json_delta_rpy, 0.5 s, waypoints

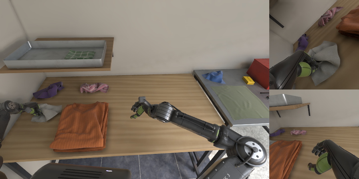R 480 -124 195, 11 63 -77, 99 -17 -1, 36, tips 15 22 125, 21 72 125, 4 72 125, -12 73 121, -27 75 109. L 639 503 24, 6 0 -100, -98 18 -6, 0, tips 14 -48 123, 23 -53 126, 3 -50 125, -12 -51 122, -29 -53 109. Base. Camera -16 -94 777, 76 -5 -65, -6 -100 1

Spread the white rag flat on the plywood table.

{"right": {"position": {"x": 0.1, "y": -0.1, "z": -0.1}, "rotation": {"roll": -0.2, "pitch": -0.1, "yaw": 0.3}, "grip": 0.38, "thumb": {"thumb_x": -0.1, "thumb_y": -0.1, "thumb_z": 0.0}, "index": {"index_x": 0.0, "index_y": 0.4, "index_z": 0.0}, "middle": {"middle_x": 0.0, "middle_y": -0.1, "middle_z": 0.0}, "ring": {"ring_x": 0.0, "ring_y": 0.4, "ring_z": 0.0}, "little": {"little_x": 0.1, "little_y": -0.2, "little_z": 0.0}}, "left": {"position": {"x": 0.3, "y": 7.5, "z": 5.9}, "rotation": {"roll": 0.4, "pitch": 0.8, "yaw": 3.2}, "grip": 0.21, "thumb": {"thumb_x": 1.2, "thumb_y": 20.8, "thumb_z": 1.0}, "index": {"index_x": -1.6, "index_y": -13.5, "index_z": -0.6}, "middle": {"middle_x": 0.8, "middle_y": -16.7, "middle_z": 0.1}, "ring": {"ring_x": -0.1, "ring_y": -15.2, "ring_z": 0.3}, "little": {"little_x": 0.5, "little_y": -16.1, "little_z": 0.1}}, "base": {"forward": -0.2, "left": 0.0, "turn_left": 0.0}}
